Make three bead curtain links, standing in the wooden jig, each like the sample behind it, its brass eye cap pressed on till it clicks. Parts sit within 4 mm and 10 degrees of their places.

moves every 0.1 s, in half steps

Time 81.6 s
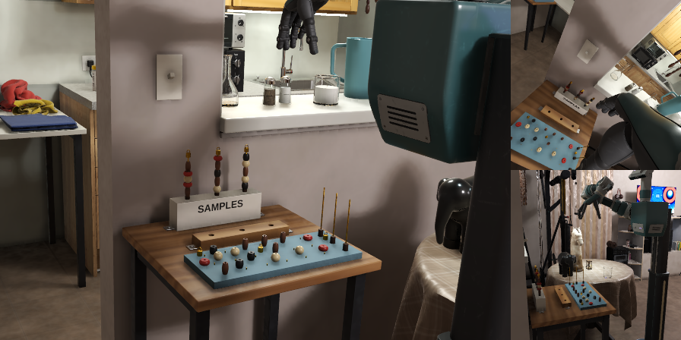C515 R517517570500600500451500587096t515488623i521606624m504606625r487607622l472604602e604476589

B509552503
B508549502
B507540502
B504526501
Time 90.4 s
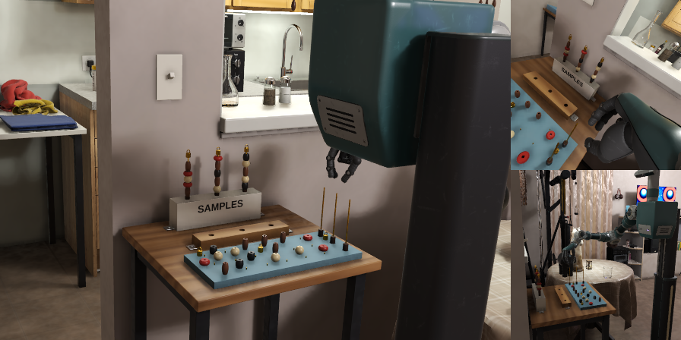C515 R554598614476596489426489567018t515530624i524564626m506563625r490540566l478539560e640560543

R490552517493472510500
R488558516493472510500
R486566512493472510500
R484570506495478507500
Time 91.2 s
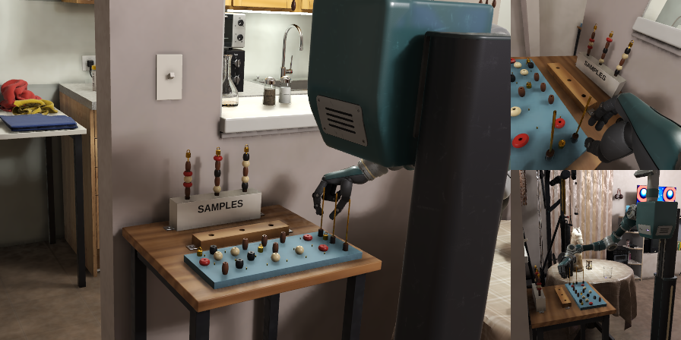C515 R549623617472593475413486547018t515530624i524564626m506563625r490540566l478539560e623570549

R500506497
hold
hold
R495506487
R491514479
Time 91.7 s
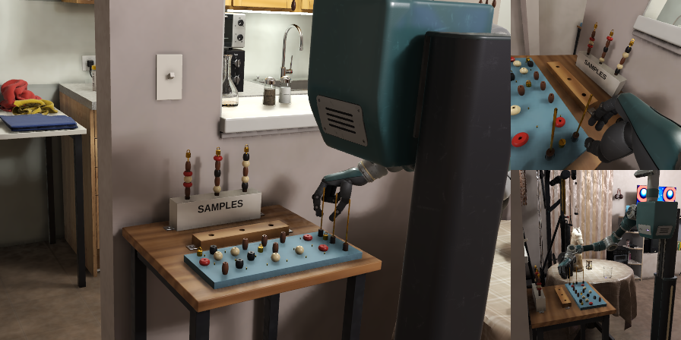C515 R548624616472593476413486547018t515530624i524564626m506563625r490540566l478539560e623571548

R489518475
R489518477
R492520480
R493520485
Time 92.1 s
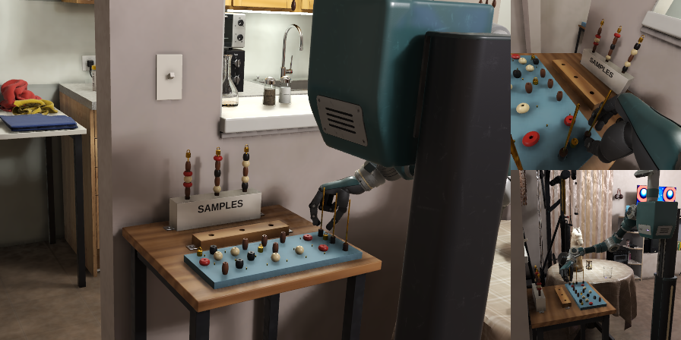C515 R546628612472593476413486547018t515530624i524564626m506563625r490540566l478539560e623573545

R496516492
R498514496
R500508497
hold
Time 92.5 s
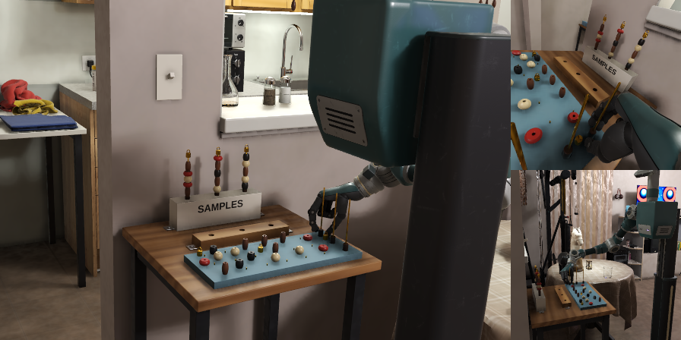C515 R546631611472593476413486547018t515530624i524564626m506563625r490540566l478539560e621574544

R500498497
hold
Rt500503500i500496500m500497500
Rt500506500i500494500m500495500
Ri500494500m500495500
Rt500505500i500494500m500494500
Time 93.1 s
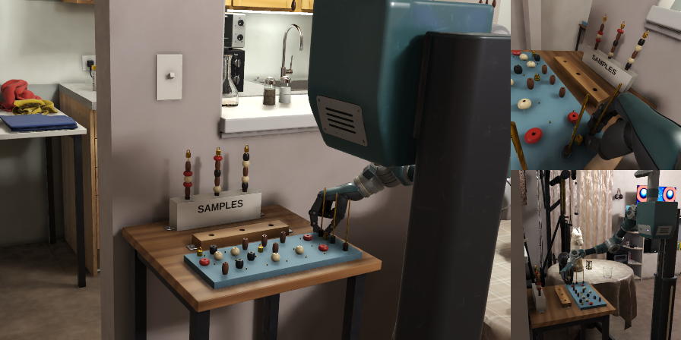C515 R546631611472593476413486547009t515535624i524559626m506559626r490540566l478539560e622574544

Rt500505500i500494500m500495500
Rt500502499i500498499m500499499
Rt500506498i499497498m500498498r500500499l501500499
Rt501508497i499497498m500497498r500500497l501500497
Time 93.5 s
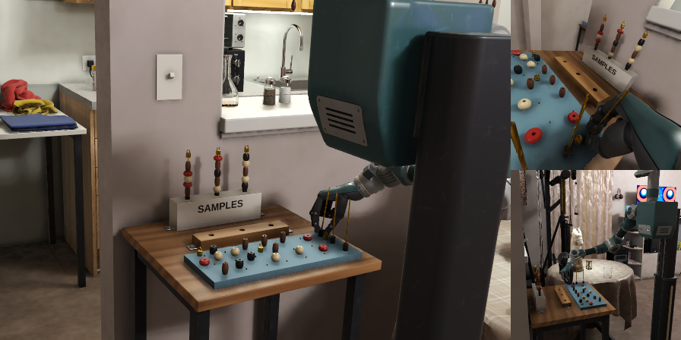C515 R546631611472593476413486547006t515535625i524556626m506557625r490540566l479539559e622574544

Rt501508498i499496499
R498488496r500500497l501500497
R498476496r500500497
R498462496r500500497l500500498
